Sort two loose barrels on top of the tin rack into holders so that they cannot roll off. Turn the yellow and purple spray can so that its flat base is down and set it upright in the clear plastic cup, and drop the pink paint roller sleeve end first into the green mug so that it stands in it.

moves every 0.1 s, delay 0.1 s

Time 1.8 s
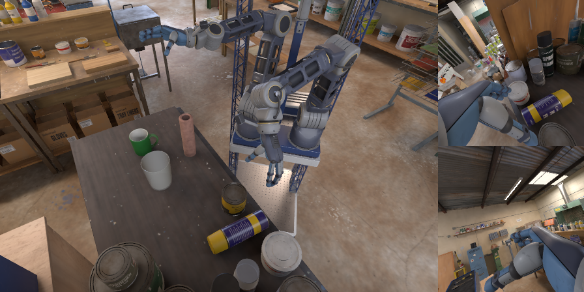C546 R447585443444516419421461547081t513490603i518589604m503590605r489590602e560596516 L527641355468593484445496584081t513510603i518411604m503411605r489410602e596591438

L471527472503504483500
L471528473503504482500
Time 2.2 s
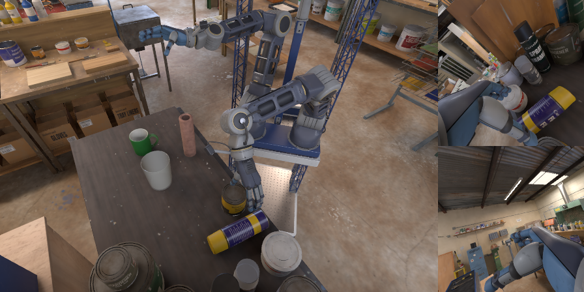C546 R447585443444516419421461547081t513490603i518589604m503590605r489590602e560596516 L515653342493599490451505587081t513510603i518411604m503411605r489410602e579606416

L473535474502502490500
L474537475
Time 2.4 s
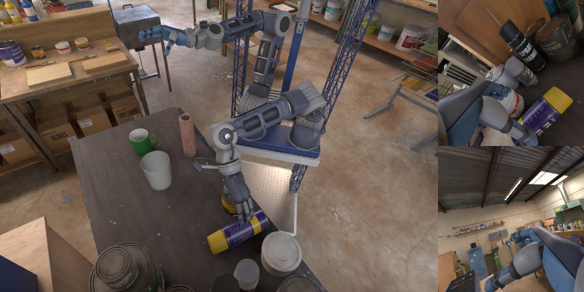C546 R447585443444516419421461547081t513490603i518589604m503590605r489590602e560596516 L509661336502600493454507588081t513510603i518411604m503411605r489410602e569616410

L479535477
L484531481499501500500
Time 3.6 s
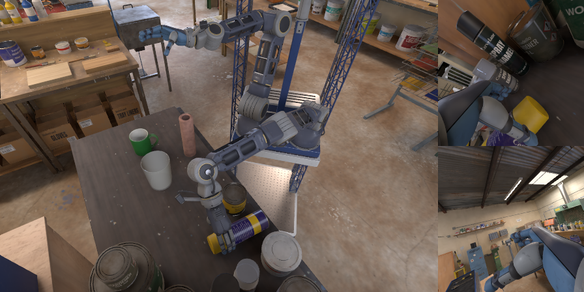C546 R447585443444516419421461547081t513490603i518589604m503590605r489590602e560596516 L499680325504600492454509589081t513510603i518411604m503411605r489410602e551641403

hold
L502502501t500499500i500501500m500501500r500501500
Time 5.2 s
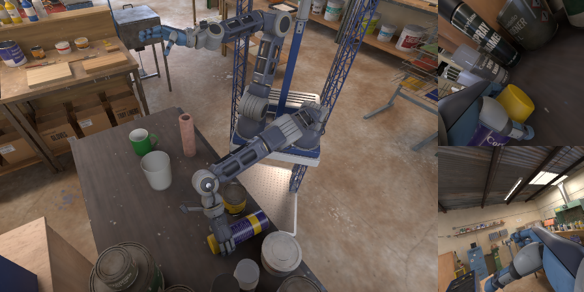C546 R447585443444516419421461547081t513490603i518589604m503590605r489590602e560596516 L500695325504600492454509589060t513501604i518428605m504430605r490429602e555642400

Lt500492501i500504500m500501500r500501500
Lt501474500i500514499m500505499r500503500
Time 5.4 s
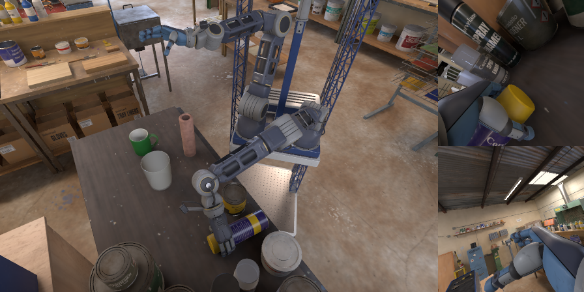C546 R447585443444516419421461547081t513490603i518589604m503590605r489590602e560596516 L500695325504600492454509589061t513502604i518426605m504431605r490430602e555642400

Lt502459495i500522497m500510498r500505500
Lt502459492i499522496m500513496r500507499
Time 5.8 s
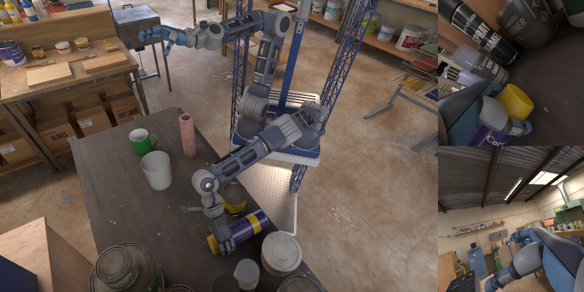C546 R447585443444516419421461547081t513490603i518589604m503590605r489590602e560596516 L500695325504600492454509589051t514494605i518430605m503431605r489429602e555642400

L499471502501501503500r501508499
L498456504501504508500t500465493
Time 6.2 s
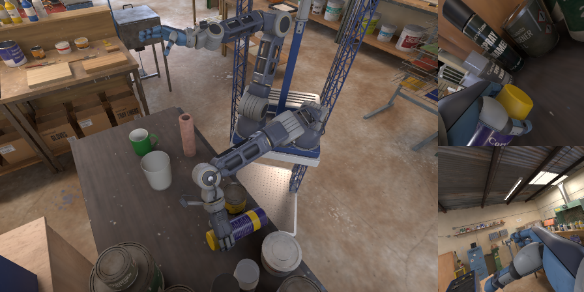C546 R447585443444516419421461547081t513490603i518589604m503590605r489590602e560596516 L499685326498600493456505590050t515493605i517430605m503431605r489430602e557637401

L494444511503511518500
L492446514502511519500e532472503
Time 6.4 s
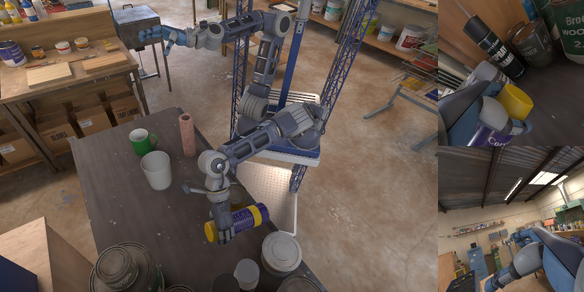C546 R447585443444516419421461547081t513490603i518589604m503590605r489590602e560596516 L498673327486599495462500592050t515493605i517430605m503431605r489430602e563629403

L489447517502511520500t498465493
L486450519502511520500
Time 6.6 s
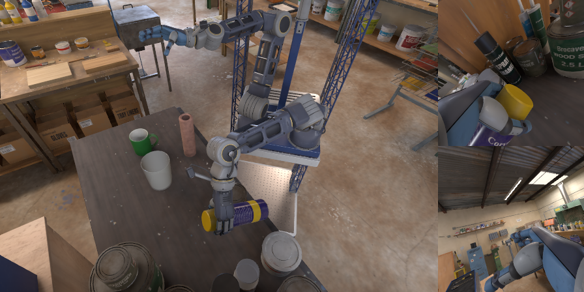C546 R447585443444516419421461547081t513490603i518589604m503590605r489590602e560596516 L495661330472596498470493595050t514493605i517430605m503431605r489430602e570622403

L483452521503511519500
L481454524503511519500
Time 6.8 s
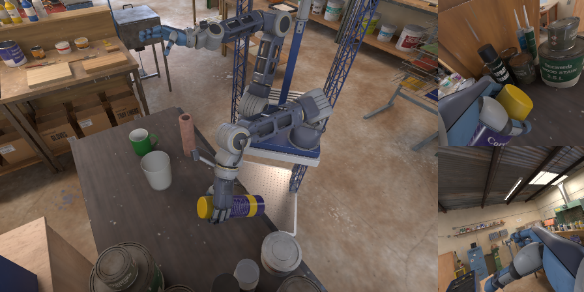C546 R447585443444516419421461547081t513490603i518589604m503590605r489590602e560596517 L492651334457590502480488597050t513493604i517430605m503431605r489430602e575618405

L479457526502511519500
L477460528502511519500
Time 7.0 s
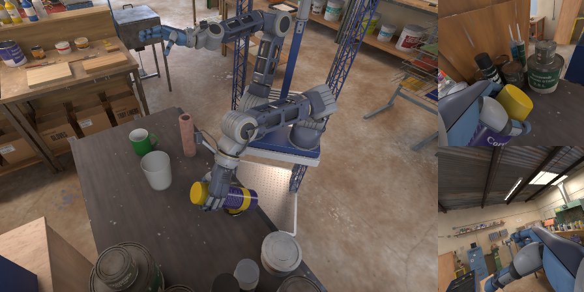C546 R447585443444516419421461547081t513490603i518589604m503590605r489590602e560596517 L487641339445583508490484598050t513493604i517430605m503431605r489429602e579615406

L474464530502512520500
L472467532502512520500e509499497
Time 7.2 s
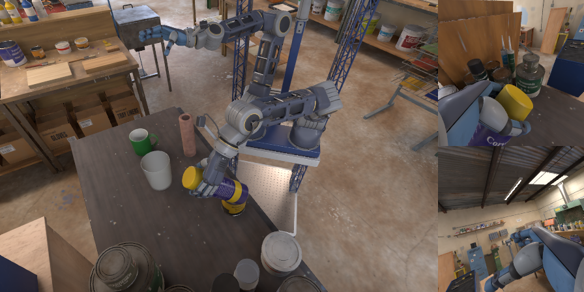C546 R447585443444516419421461547081t513490603i518589604m503590605r489590602e560596516 L481632345434574514501482598050t512493604i517430605m503431605r489429602e581613407

L470471534502511519500e505502496
L469476535503511519500
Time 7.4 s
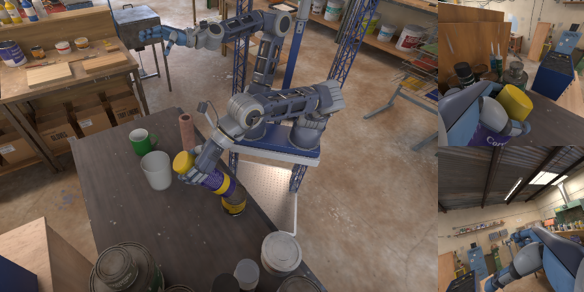C546 R447585443444516419421461547081t513490603i518589604m503590605r489590602e560596517 L475625352425563521512482598050t512493604i517430605m503431605r489429602e584612406

L467479537503511520500
L466484538502511520500
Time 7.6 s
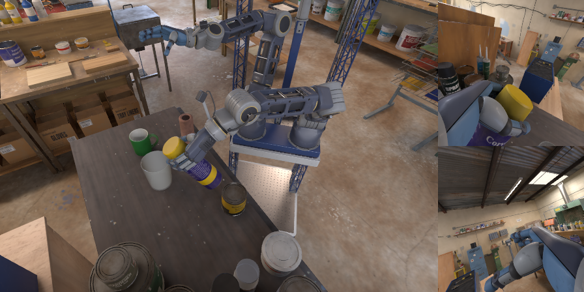C546 R447585443444516419421461547081t513490603i518589604m503590605r489590602e560596517 L468619360419551529523482596050t512493604i517430605m503431605r489429602e584613405

L464488540502511519500
L463494539502511519500
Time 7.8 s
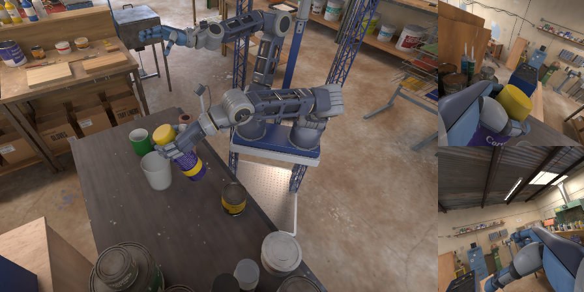C546 R447585443444516419421461547081t513490603i518589604m503590605r489590602e560596517 L460616368415538536533485593050t512493604i517430605m503431605r489429602e583614405

L464500538502511519500
L468506535502510517500
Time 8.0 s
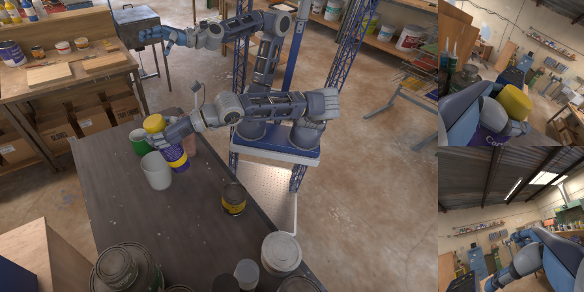C546 R447585443444516419421461547081t513490603i518589604m503590605r489590602e560596517 L452614376414525544543489590050t511493604i517430605m503431605r489429602e580617403

L474509529501508515500
L482512520501506512500
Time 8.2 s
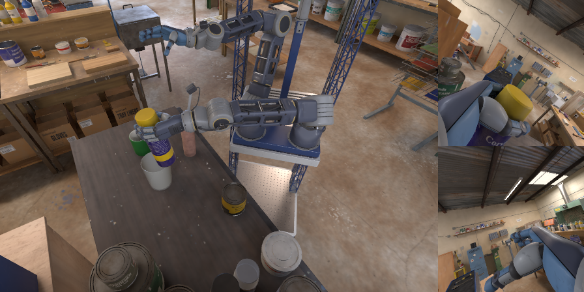C546 R447585443444516419421461547081t513490603i518589604m503590605r489590602e560596516 L445615384415513551551494586050t511493604i517430605m503431605r489429602e576621401

L490512513501504508500
L496507506500502504500
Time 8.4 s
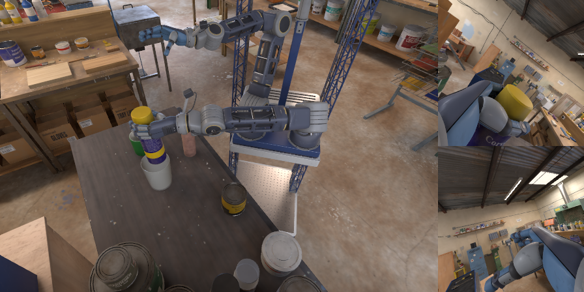C546 R447585443444516419421461547081t513490603i518589604m503590605r489590602e560596516 L440617389417504555555498584050t511493604i517430605m503431605r489429602e573626399

hold
hold
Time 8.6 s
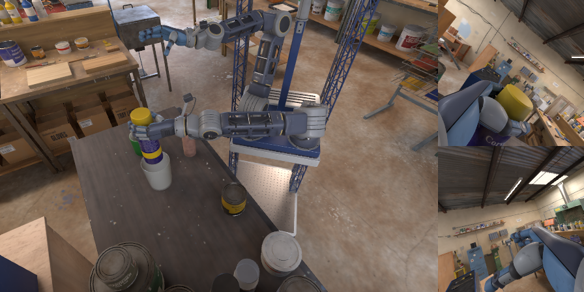C546 R447585443444516419421461547081t513490603i518589604m503590605r489590602e560596517 L439619390417501556556500583050t511493604i517430605m503431605r489429602e572628397

hold
L502505504
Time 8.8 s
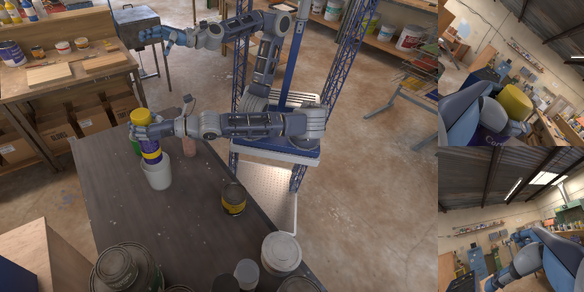C546 R447585443444516419421461547081t513490603i518589604m503590605r489590602e560596517 L439620390417501556556500583050t511493604i517430605m503431605r489429602e572628397

L502513505
L502522504
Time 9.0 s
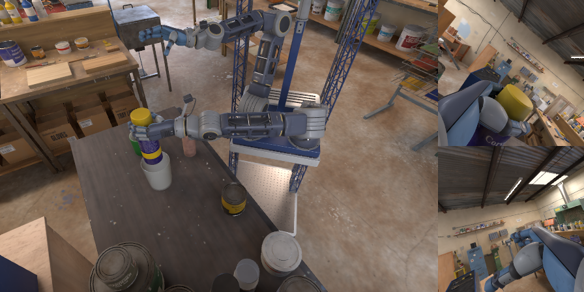C546 R447585443444516419421461547081t513490603i518589604m503590605r489590602e560596517 L439621390417501556556500583050t511493604i517430605m503431605r489429602e572628397

L501530502
L501536501
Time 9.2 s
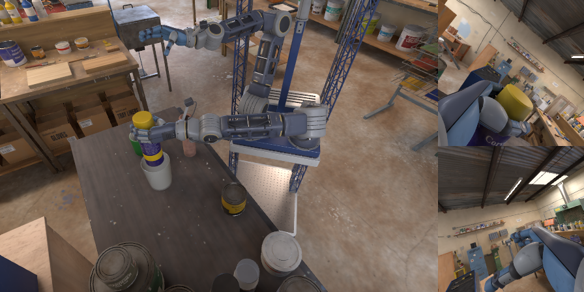C546 R447585443444516419421461547081t513490603i518589604m503590605r489590602e560596517 L439625391417501556556500583050t511493604i517430605m503431605r489429602e573628397

L501539501t503465493m501514496r500508499e498510494
L501540501e497511494
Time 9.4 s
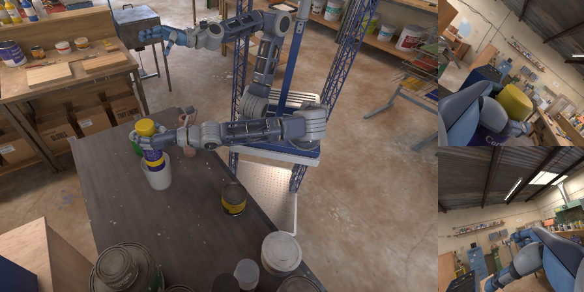C546 R447585443444516419421461547081t513490603i518589604m503590605r489590602e560596517 L439633391417501556556500583050t511493604i517430605m503431605r489429602e573630396

L501538502e496512494
L501532501e496512495
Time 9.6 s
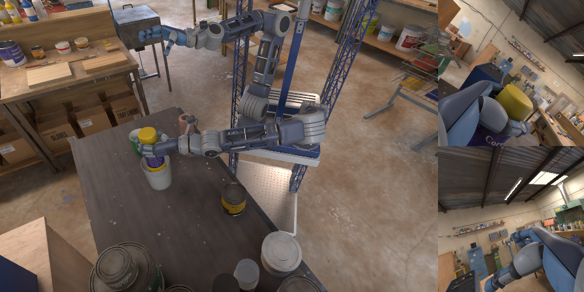C546 R447585443444516419421461547081t513490603i518589604m503590605r489590602e560596517 L439642391417501556556500583050t512493604i517431605m503431605r489430602e572632395

L501526501e497510496
L501518501e497508497
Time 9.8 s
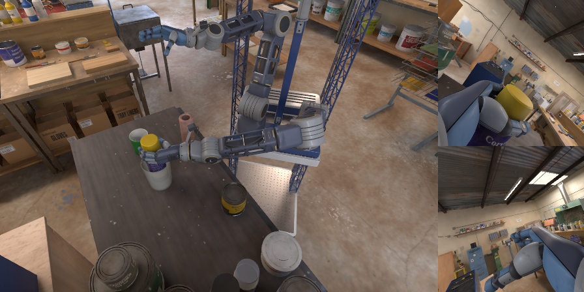C546 R447585443444516419421461547081t513490603i518589604m503590605r489590602e560596517 L439650391417501556556500583050t512493604i517431605m503431605r489430602e572635393

L501511502e498506497
L501506502e499503498
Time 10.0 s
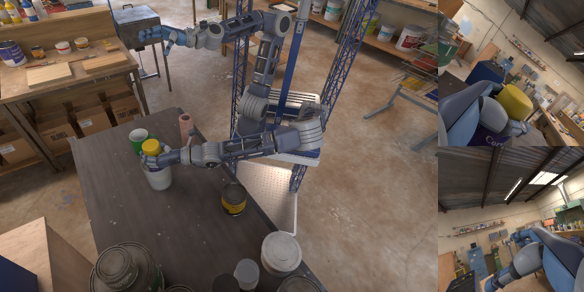C546 R447585443444516419421461547081t513490603i518589604m503590605r489590602e560596516 L439654391417501556556500583050t512493604i517431605m503431605r489430602e571637393

Le499500500
hold
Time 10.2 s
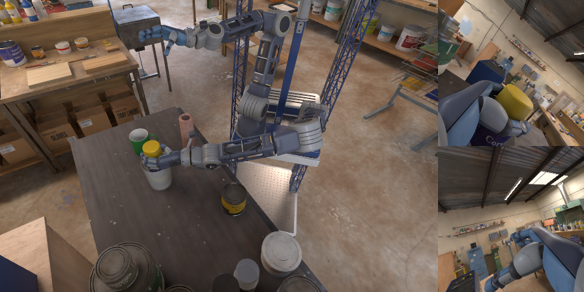C546 R447585443444516419421461547081t513490603i518589604m503590605r489590602e560595517 L439656391417501556556500583050t512493604i517431605m503431605r489430602e571637392

R501499501
Lt501473497i500516499m501511498r500506499
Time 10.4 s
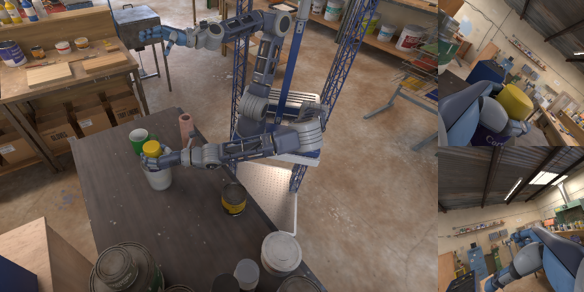C546 R447585443444516419421461547081t513490603i518589604m503590605r489590602e560596517 L439656391417501556556500583050t513493604i517431605m503431605r489430602e571637392

L501499500t500491500i500506500m500504499r500502500
L501498500t500501500i500499500m500499500r500499500
L501497501t500503500i500497500m500497500r500497500
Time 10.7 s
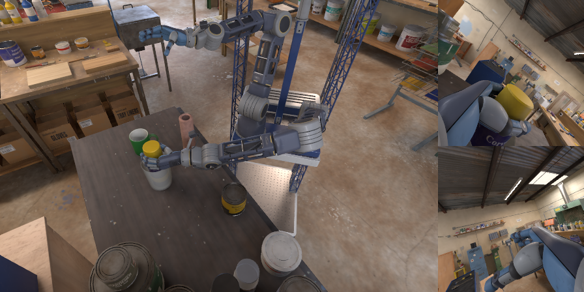C546 R447585443444516419421461547081t513490603i518589604m503590605r489590602e560596516 L440656391417501556556500583051t513494604i517430605m504431605r489429602e571637392

Lt500504500i500495500m500495500r500495500
Lt500514499i500484500m500482500r500485500
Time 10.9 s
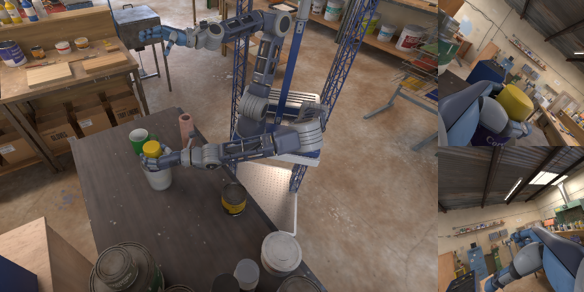C546 R447585443444516419421461547081t513490603i518589604m503590605r489590602e560596516 L440656391417501556556500583056t513497604i517428605m503429605r489428602e571637392

Lt500516497i500482498m500482499r500483500
Lt501513496i500489498m500487499r501488500
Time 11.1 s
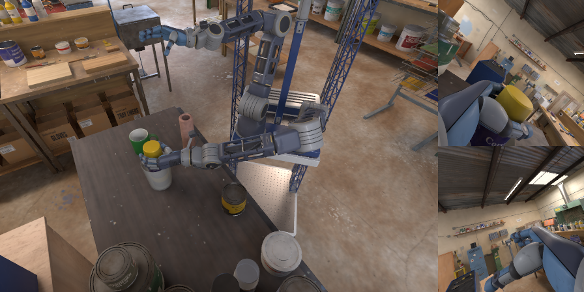C546 R447585443444516419421461547081t513490603i518589604m503590605r489590602e560596516 L440656391417501556556500583068t512502604i517421606m503423606r489422603e571637392

Re497501504 Lt500503499i500498499
Re493502509 Lt500499501m500499500
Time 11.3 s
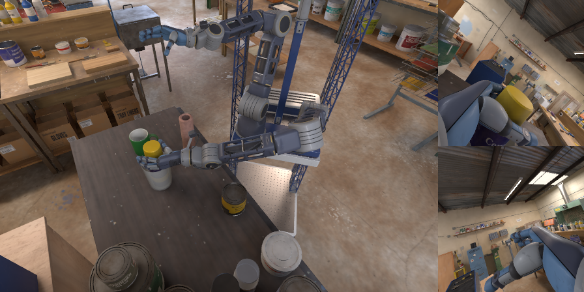C546 R447585443444516419421461547081t513490603i518589604m503590605r489590602e560596516 L440656391417501556556500583081t513512602i517412604m503411605r489411602e571637392

Re490503512 Lt500497502
Re489504513
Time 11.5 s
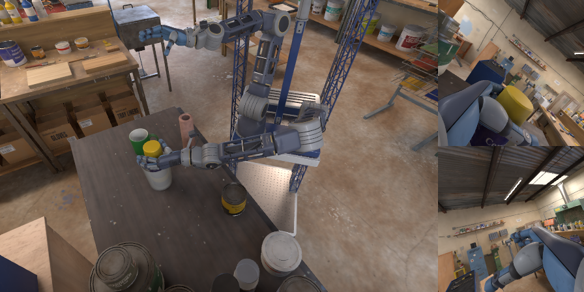C546 R447585443444516419421461547081t513490603i518589604m503590605r489590602e558596518 L440655391417501556556500583081t513513602i517414605m503410605r490410602e571637392

Rt500502501i500498501m500497500r500497500e489505513
R505506500501502498500t500508502i500496501 L501499501
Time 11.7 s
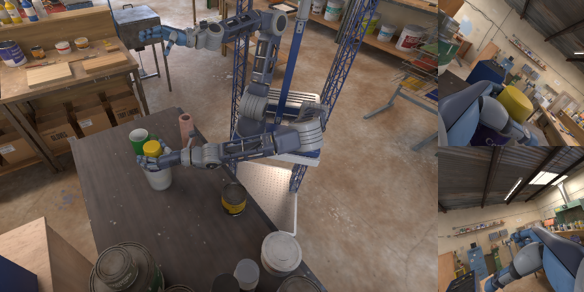C546 R447585443444516419421461547081t513490603i518589604m503590605r489590602e556597521 L440656391417502556556500583081t513511603i517414605m503410605r490410603e571637392

R509516499502504494500t500502501i500498501e512498493 L502498500
R514527497504506490500e521497485 L509497497499500500500
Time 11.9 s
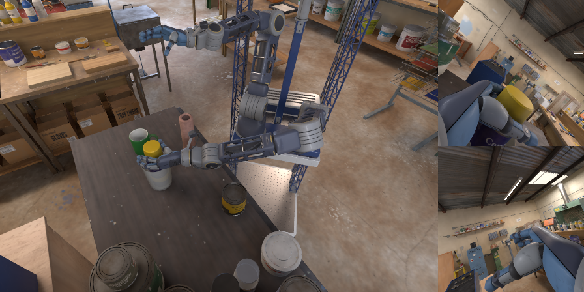C546 R448586443444517419421462547081t513492604i518587605m503587605r490587602e556597522 L440656391417502556556500583081t513511603i517414605m503410605r490410603e571637392

R519536495505508487500e520498487 L518497494
R522540494505509485500e513500492 L532494489497500497500
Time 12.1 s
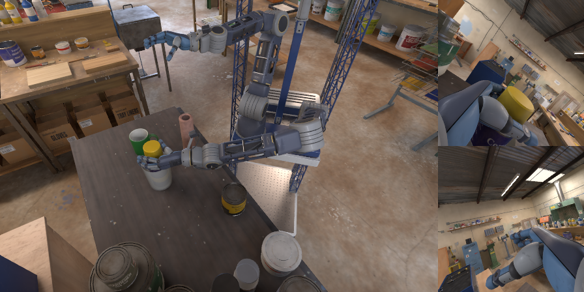C546 R451592442442524422420466550081t513493604i518587605m503587605r490587602e560597519 L441655390417502556556500583081t513511603i517414605m503410605r490410603e572637392

R523541494506509484500e506500496 L543491487496500494500
R523541494506509484500 L550490487495501493500
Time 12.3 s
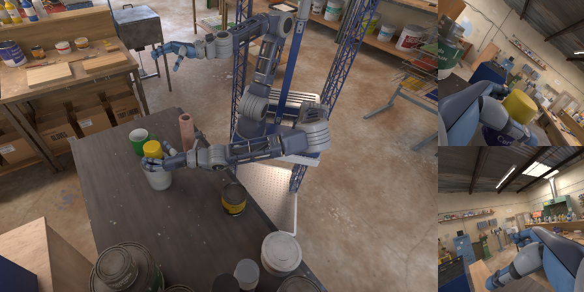C546 R455601441439533428420473554081t513493604i518587605m503587605r489587602e563597518 L447655388417504556556500583081t513511603i517414605m503410605r490410603e578635390

R523541494506510484500 L552490488495501493500
R523541493506510484500 L552490489495500493500
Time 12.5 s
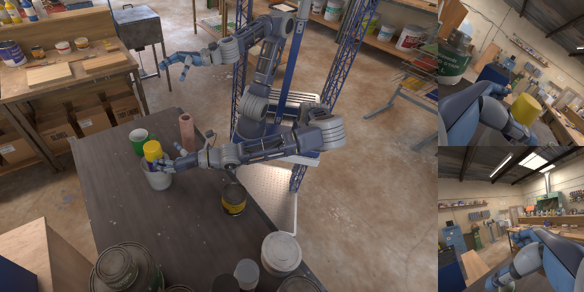C546 R460610439439543433422479558081t513493604i518587605m503587605r489587602e563597517 L458653385418510556557500582081t513511603i517414605m503410605r490410603e589631389

R522541494506509485500 L551490491495500493500
R520541493505509485500 L546491493495501494500
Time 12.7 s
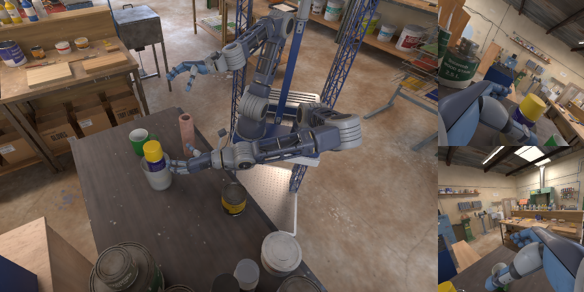C546 R465619438440553440424486564081t513493604i518587605m503587605r489587602e563596515 L469651382419517556556500583081t513511603i517414605m503410605r490410603e600629389

R518541492505509485500 L539492494496501495500
R514538492505508486500 L528494496497500496500
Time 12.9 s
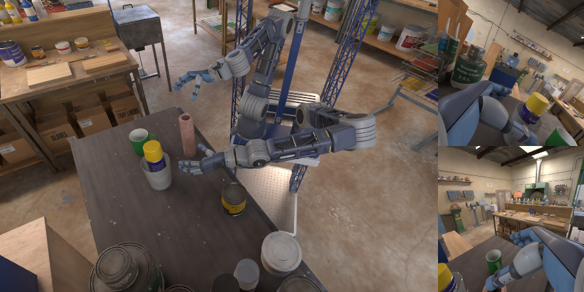C546 R469629437442562446427491568081t513493604i518587605m503587605r489587602e561594512 L479649380420523555557501582081t513511603i517414605m503410605r490410603e611630388

R509532494505507488500 L519496498498500497500
R503524494503506491500 L510497500
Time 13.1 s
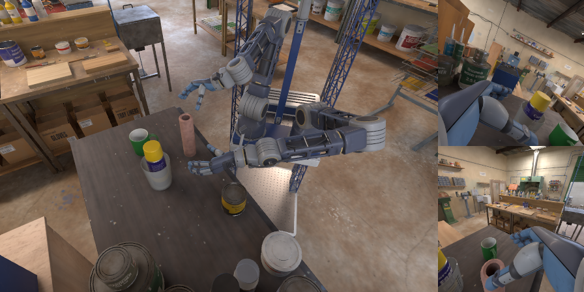C546 R472638435446570452431496572081t513493604i518587605m503587605r489587602e558592507 L486649378420526554556501583081t513511603i517414605m503410605r490410603e617631388

R499516495502504494500 L504499500
R499508497
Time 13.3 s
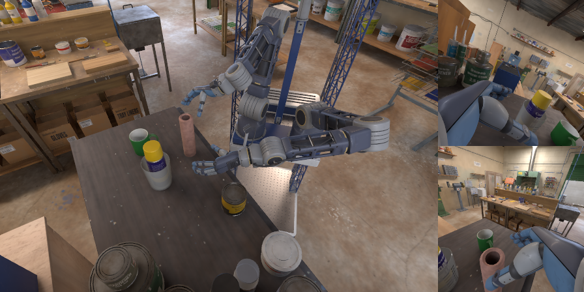C546 R473644433449574457435499576081t513493604i518587605m503587605r489587602e555590503 L488648378421528554557501582081t513511603i517414605m503410605r490410603e620632388

hold
R500500501500500499500
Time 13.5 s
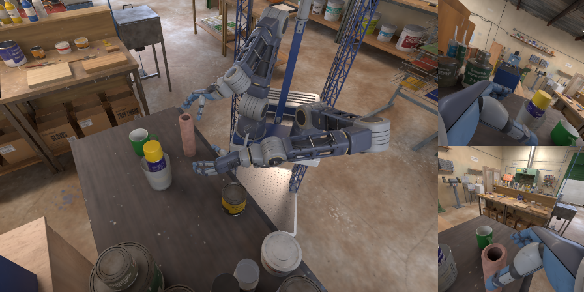C546 R473646432450576458436500577081t513493604i518587605m503587605r489587602e554589501 L488648378421528554557501582081t513511603i517414605m503410605r490410603e620632388

hold
hold
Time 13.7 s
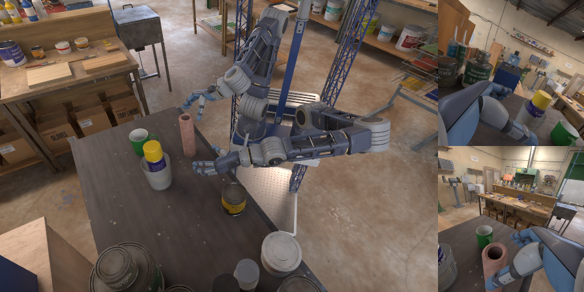C546 R473646432451576458436500577081t513493604i518587605m503587605r489587602e554589501 L488648378421528554557501582081t513511603i517414605m503410605r490410603e620632388

L501499501
hold
R500498502
